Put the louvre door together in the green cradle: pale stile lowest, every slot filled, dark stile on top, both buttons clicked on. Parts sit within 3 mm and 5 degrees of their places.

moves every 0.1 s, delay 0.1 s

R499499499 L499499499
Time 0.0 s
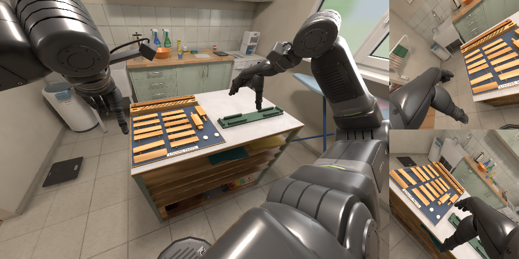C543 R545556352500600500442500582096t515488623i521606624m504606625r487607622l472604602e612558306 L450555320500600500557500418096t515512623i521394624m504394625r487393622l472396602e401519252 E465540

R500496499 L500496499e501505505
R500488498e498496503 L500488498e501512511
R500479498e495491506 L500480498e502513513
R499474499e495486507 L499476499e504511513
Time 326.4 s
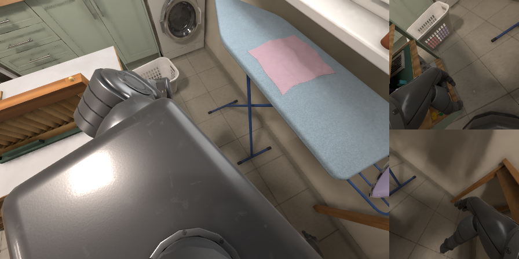C568 R599682189499600495592502539096t515488623i521606624m504606625r487607622l472604602e513609146 L466730324519596480540474412026t515482625i515425626m506457574r490459566l479460559e459607335 E550566

R500521501e500519500 L500521500500500501500e501524504
R500523500e500518500 L500522500e501525504
R500524499e501519500 L499524500e501526503
R501522500e501518500 L500522500e501525504
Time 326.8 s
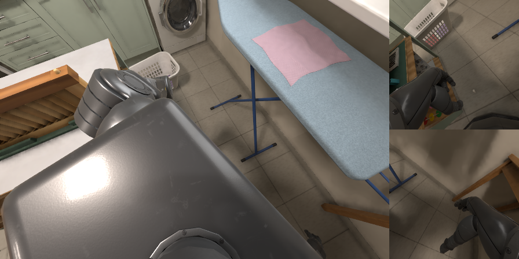C569 R595681186499600494592503539096t515488623i521606624m504606625r487607622l472604602e510607143 L462729321518596480540474412026t515482625i515425626m506457574r490459566l479460559e456606333 E550566

R501523500e501518501 L500522500e501525504
R500522500e501518501 L500522500e501524505
R500522500e500518501 L500522500e500525506
R500523500e501518501 L500523499e501526506
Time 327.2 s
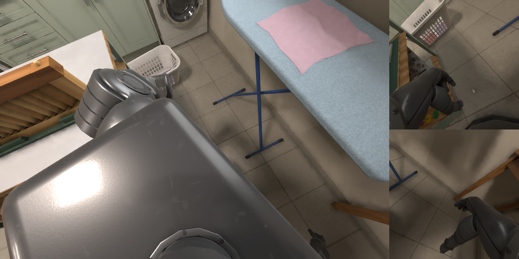C571 R591679182499600494592503539096t515488623i521606624m504606625r487607622l472604602e507604140 L457728317518596480540474412026t515482625i515425626m506457574r490459566l479460559e452606331 E550566

R500523500e501518501 L499522499e501525506
R500523500e502518501 L500523500e501525505
R500523500e502517501 L500522500e500525506
R500522500e502517501 L500522500e500525507
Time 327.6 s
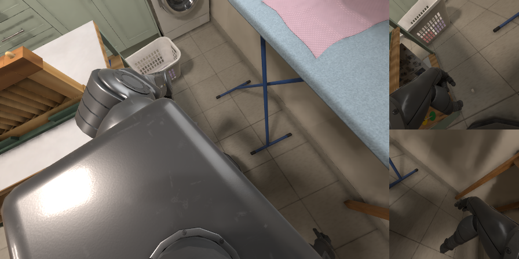C571 R587677178499600494592503540096t515488623i521606624m504606625r487607622l472604602e503599136 L452726312518596480541474413026t515482625i515425626m506457574r490459566l479460559e447605329 E550566

R500522500e502517501 L500522500e500526507
R500523500e502518502 L500523500e501527507
R500524500e503518502 L500523500e501527507
R501523500e503518502 L500523500e501527507
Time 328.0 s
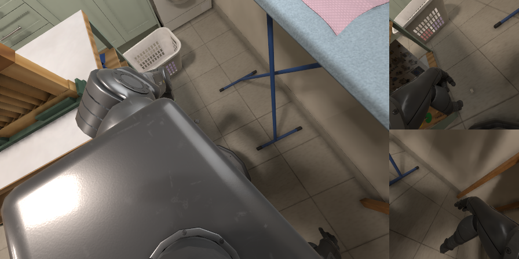C572 R581674174499600494591503540096t515488623i521606624m504606625r487607622l472604602e499594131 L445723306518596480542474413026t515482625i515425626m506457574r490459566l479460559e440603326 E550566

R501523500e503517502 L500522500e500527508
R501523500e503517502 L500523500e500527508
R500522501e503516502 L501522500e499526509
R500522501e503516502 L501522500e499527508
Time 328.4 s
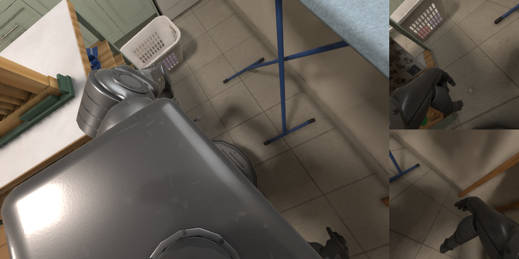C571 R576670169499600494591503541096t515488623i521606624m504606625r487607622l472604602e495587126 L438719300518596480543474414026t515482625i515425626m506457574r490459566l479460559e433601323 E550566

R500523500e503516503 L501522501e499527508
R501522500e503516503 L501522501e499527508
R501520501e503515503 L501521501e498526508
R501519501e503514502 L501519501e497525509
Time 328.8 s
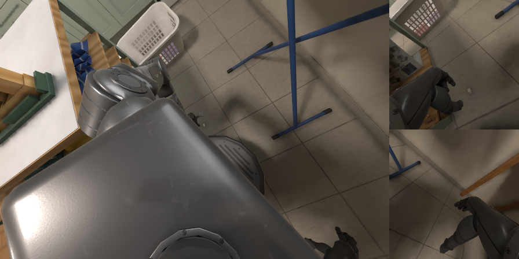C569 R571665165499600494590503543096t515488623i521606624m504606625r487607622l472604602e492579121 L431714293519596480544474414026t515482625i515425626m506457574r490459566l479460559e425597319 E550566

R501517501e503512502 L502516501e496524510
R501513501e503509501 L502512502e495520510
R501507501501500499500e502505501 L502508502501500499500e496513506
Re501502500 Le497505502
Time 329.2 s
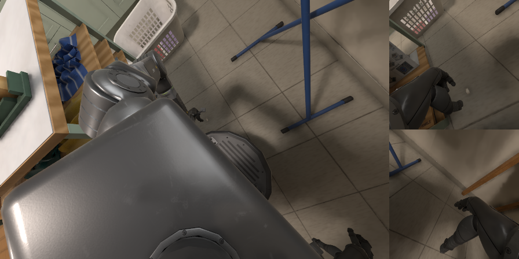C567 R567657161499600494589503545096t515488623i521606624m504606625r487607622l472604602e490569116 L424705286519596481547474415026t515482625i515425626m506457574r490459566l479460559e415591315 E550566

R500500500 L501500501
hold
hold
hold
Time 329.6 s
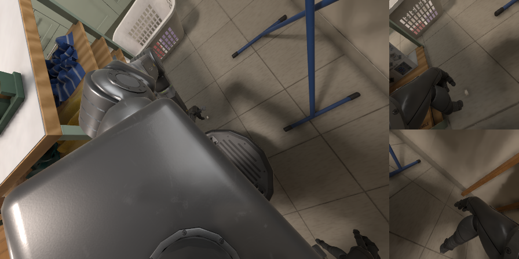C566 R568656161500600495589502545096t515488623i521606624m504606625r487607622l472604602e490568115 L425705286520596482546474415026t515482625i515425626m506457574r490459566l479460559e415590314 E550566

R500501499
L500503499t500499500i500502500
L500511499501500500500t500496499i500505499m500500498r500500499l500500499
L500522499502501501500t500499500i500502500m500499500r500500501l500501501
L500533499502502502500t500499500
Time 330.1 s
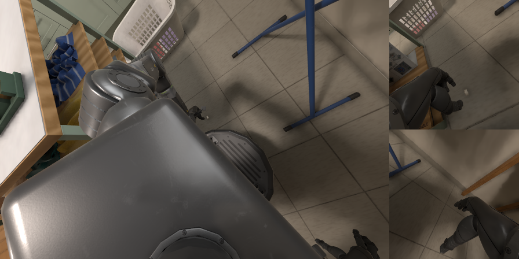C566 R568656161500600495589502545096t515488623i521606624m504606625r487607622l472604602e490568115 L425708286520596483546475415022t515480624i515428625m506457573r490459565l479460559e416593312 E550566

L499540499503502502500m500500501r500500501l500500501
L499543500504502502500t500499500
L499541499504502502500
L500532500503502502500
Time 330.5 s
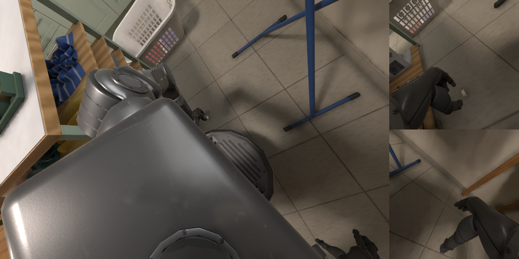C566 R568656161500600495589502545096t515488623i521606624m504606625r487607622l472604602e490568115 L424724286517598486544480413023t515480624i515427626m507457574r490460566l479461560e423605300 E550566

L500521500
L500510500
hold
L499500500
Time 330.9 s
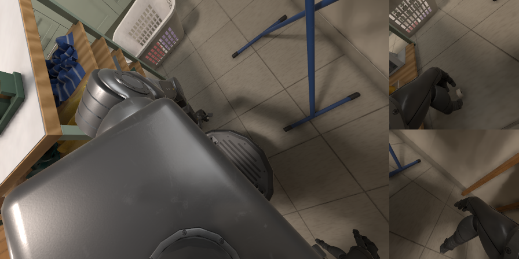C566 R568656161500600495589502545096t515488623i521606624m504606625r487607622l472604602e490568115 L424731286516598488543482412023t515479624i515427626m507457574r490460566l479461560e426609294 E550566

hold
hold
L500503500
L501507500500501501500
L501510500
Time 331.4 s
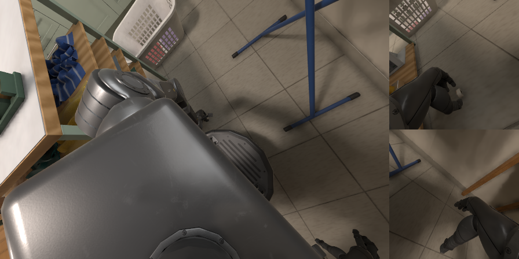C566 R568656161500600495589502545096t515488623i521606624m504606625r487607622l472604602e490568115 L424733286515598488543482411023t515479624i515427626m507457574r490460566l479461560e427609293 E550566

L501510500
L500510500
L500510500
L499507500
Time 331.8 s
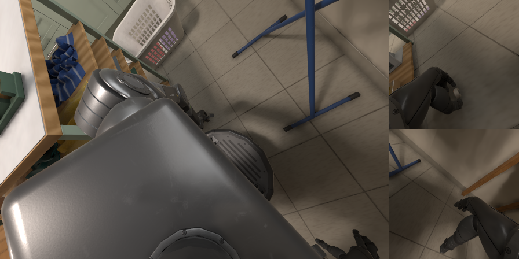C566 R568656161500600495589502545096t515488623i521606624m504606625r487607622l472604602e490568115 L425737286515598488543482411023t515479624i515427626m507457574r490460566l479461560e429612287 E550566

hold
hold
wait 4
L499499499
Li499500499
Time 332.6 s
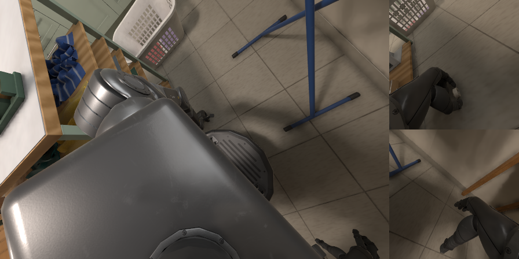C566 R567656161500600495589502545096t515488623i521606624m504606625r487607622l472604602e490568115 L424738286515598488543483411022t515479624i515427626m507457574r490460566l479461560e429613286 E550566

hold
hold
hold
L501500501
L502500501
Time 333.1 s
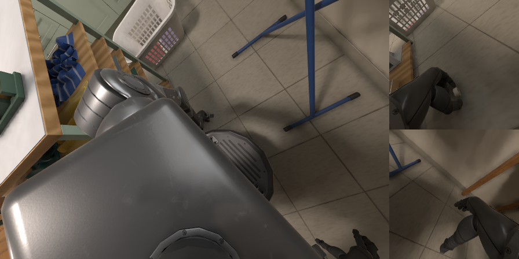C566 R567656161500600495589502545096t515488623i521606624m504606625r487607622l472604602e490568115 L424738286515598488543483411022t515479624i515427625m507457574r490460566l479461560e429613286 E550566

L503499501
hold
hold
hold
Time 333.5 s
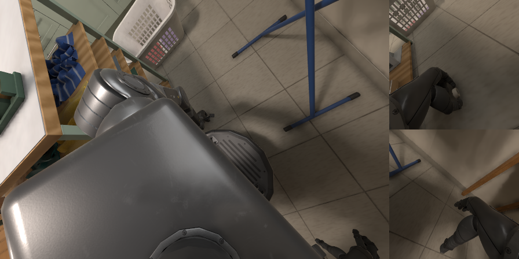C566 R567656161500600495589502545096t515488623i521606624m504606625r487607622l472604602e490568115 L425738286515598488543482411022t515479624i515427625m507457574r490460566l479461560e430613287 E550566

Lt500497500i501501501
Lt500495500i501504501
Li500504500
Lt500496500i500506500
Lt500496500i500506500
Lt500496500
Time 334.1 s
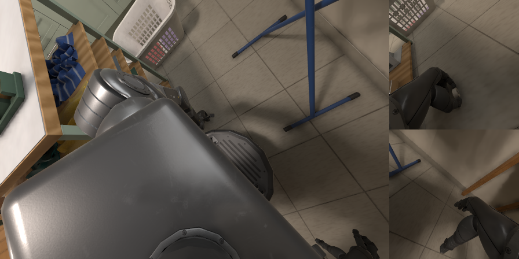C566 R567656161500600495589502545096t515488623i521606624m504606625r487607622l472604602e490568115 L425738286515598488543482411014t515474624i515432626m507457574r490460566l479461560e430613287 E550566

Lt499496500i500506500
Lt500498499i500504499
Lt500493498i501509497m500500498r500500498l500500498
Lt501486496i502514495m500500497r500500497
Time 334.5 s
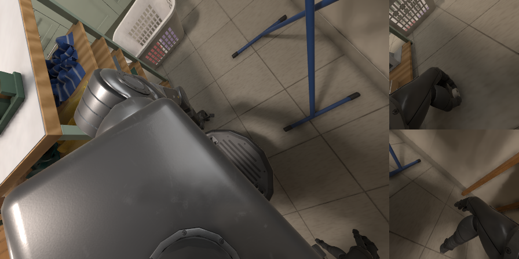C566 R567656161500600495589502545096t515488623i521606624m504606625r487607622l472604602e490568115 L425738286515598488543483411011t515472624i515436626m507457574r490460566l479461560e429613287 E550566

L500499500t501484495i502515495m500500497l501500497
L500493500t502484495m500500497r500500497
L500485500m500500497r500500497l501499497
L500480500m500500497
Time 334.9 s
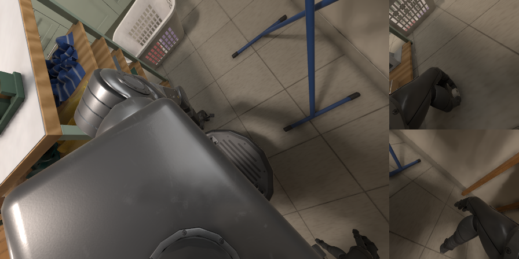C566 R567656161500600495589502545096t515488623i521606624m504606625r487607622l472604602e490568115 L425736286515598488543483411009t515471624i515437625m507456570r490460563l479461557e428611290 E550566

L500479500t501485496m500500497r500500497l500500498
L500480500m500500497l500500498
L500483500m500500497r500500497l500500498
L499489500
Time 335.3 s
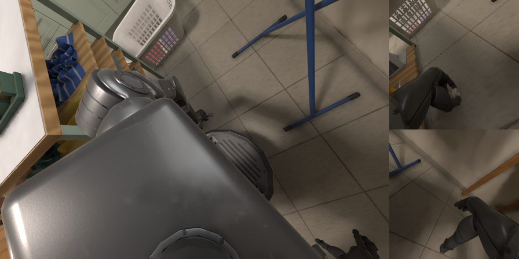C566 R568656161500600495589502545096t515488623i521606624m504606625r487607622l472604602e490568115 L425728286515598488543483411009t515471624i515437625m507456566r491460560l479460554e425606298 E550566

Lm500500497r499499498l500499498
L500499500
hold
Lm500499499r500499499l500499499
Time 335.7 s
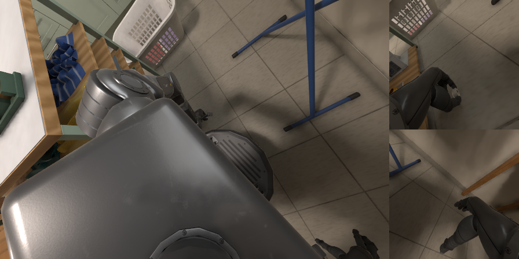C566 R568656161500600495589502545096t515488623i521606624m504606625r487607622l472604602e490568115 L425727286515598488543482411009t515471624i515437625m507456563r490459557l478459552e424606299 E550566

L500495500
L500487500
L500477501r500499499
L500468499
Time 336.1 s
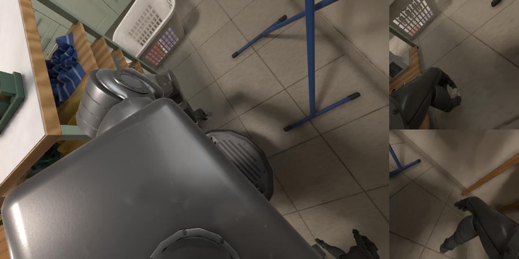C566 R568656161500600495589502545096t515488623i521606624m504606625r487607622l472604602e490568115 L425722286515598488543483411010t515471624i515437625m507455563r490458556l478458551e422603302 E550566

L500463500
L500461500
L500465500
L500473500
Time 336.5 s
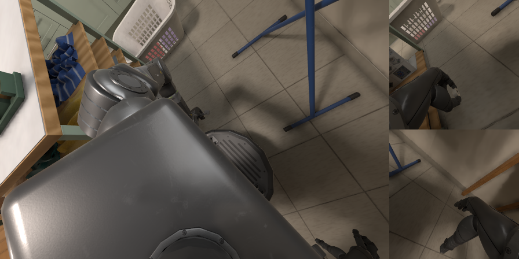C566 R568656161500600495589502545096t515488623i521606624m504606625r487607622l472604602e490568115 L425708286514598488543483411010t515471624i515437625m507455563r490458556l478458551e417594311 E550566

L500483500
hold
hold
hold
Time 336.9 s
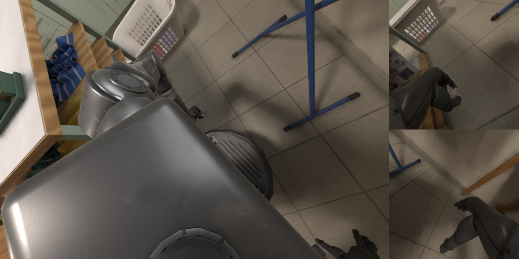C566 R568656161500600495589502545096t515488623i521606624m504606625r487607622l472604602e490568115 L425704286515598488543483411010t515471624i515437625m507455563r490458556l478458551e415591313 E550566

R500499500
R500497500 L501497500501500499500
R501493501e499496499 L502493501e500493498
R501488501501500499500e498494498 L502488502e500486496
R501483501e498491498 L502483502e499479494
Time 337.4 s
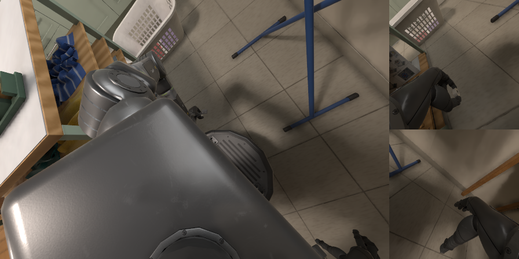C567 R569657163501600496589501545096t515488623i521606624m504606625r487607622l472604602e490570116 L427704289516598489542483411010t515471624i515437625m507455563r490458556l478458551e416592314 E550566

R500481500e497489497 L501481501500500500500e498476492
R501477500e497486496 L501477501e497472492
R501473500e497484496 L501473501e496470492
R500470500500500500500e497482495 L501470500500500500500e495468494
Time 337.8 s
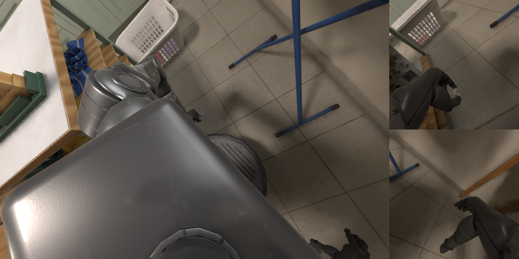C570 R573661167501600496590501543096t515488623i521606624m504606625r487607622l472604602e492578121 L435709297516598489540483410010t515471624i515437625m507455563r490458556l478458551e423595319 E550566

R500473500e497482496 L500473499e496470493
R500475500e497483496 L500475500e497471492
R500477500e498484497 L500477500e498473492
R501477500e498484497 L500476500500500500500e498473493
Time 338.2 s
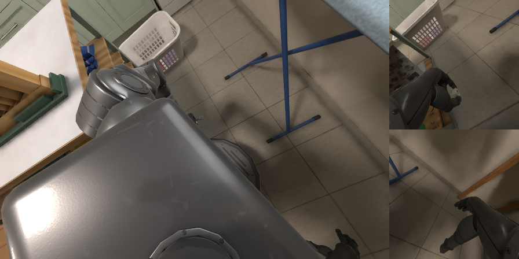C571 R579665172501600496591500541096t515488623i521606624m504606625r487607622l472604602e496586125 L442713304516598489538483409010t515471624i515437625m507455563r490458556l478458551e429598323 E550566

R500478500e498484498 L500476500e498474493
R501478500e498484498 L500478500e498474492
R500477500e498483498 L500477499e498474492
R500476500e498483498 L500476500e498474493
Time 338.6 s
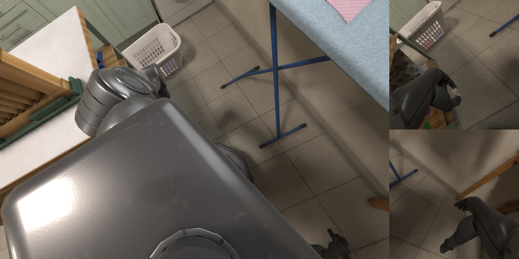C572 R584669176501600496592501540096t515488623i521606624m504606625r487607622l472604602e500592130 L449717310516598488537483409010t515471624i515437625m507455563r490458556l478458551e436600326 E550566

R500477500e498483498 L499476500e499474494
R501478500e498483499 L500478500e500475494
R501478500e499483498 L500477499e500475494
R501477500e499482498 L500477499e500475495
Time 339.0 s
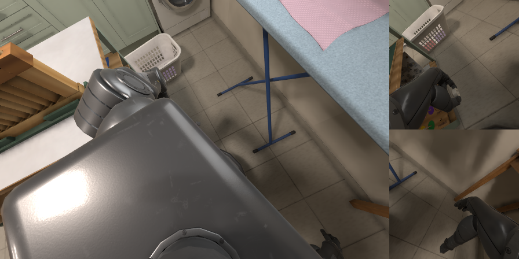C571 R589672180501600496592501539096t515488623i521606624m504606625r487607622l472604602e504597134 L455720315516598488536483408010t515471624i515437625m507455563r490458556l478458551e441602329 E550566

R500478500e499483499 L499478500e501476495
R500479500e498483499 L500479500e501476495
R500478500e499482499 L500477500e501476496
R500478500e499482499 L500477499e501476496
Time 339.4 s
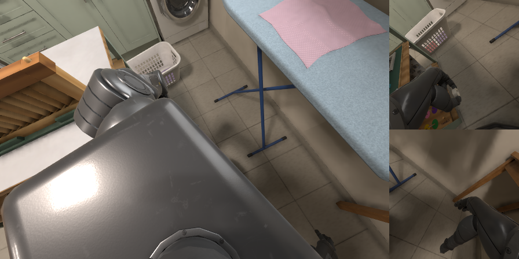C570 R593674184501600496592501539096t515488623i521606624m504606625r487607622l472604602e507601138 L460722319516598488536483408010t515471624i515437625m507455563r490458556l478458551e447603332 E550566

R500479500e499482499 L500479500500500501500e501477495
R500479500e499482499 L500479500e501477495
R501478500e499482499 L500478500e501476496
R501478500e500481499 L500477499e500475497
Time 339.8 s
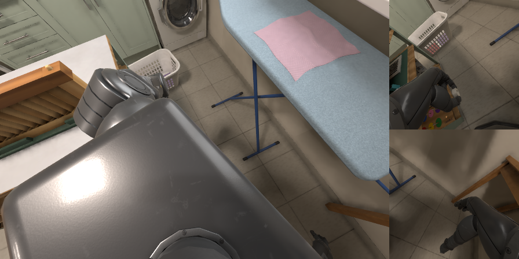C569 R597676187501600496592501539096t515488623i521606624m504606625r487607622l472604602e511604141 L464724323515598488536483408010t515471624i515437625m507455563r490458556l478458551e452604334 E550566

R500479500e500481499 L500478499e500476496
R500478500500500501500e499481499 L499477500e500476497
R500477500e499481499 L499478500499500501500e500476498
R500478500e499481499 L499478500e501477498
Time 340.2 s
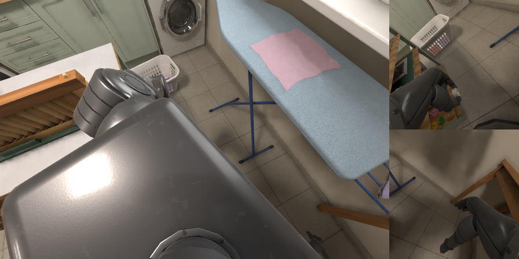C568 R600677189500600496592501538096t515488623i521606624m504606625r487607622l472604602e514607143 L467725325515598488536483408010t515471624i515437625m507455563r490458556l478458551e456604336 E550566

R500479500499500500500e499481499 L500479499e501477497
R500479500e499480499 L500478499e501478497
R501479500e500480499 L500479499e500478496
R500481500e500480500 L500481500e501479495
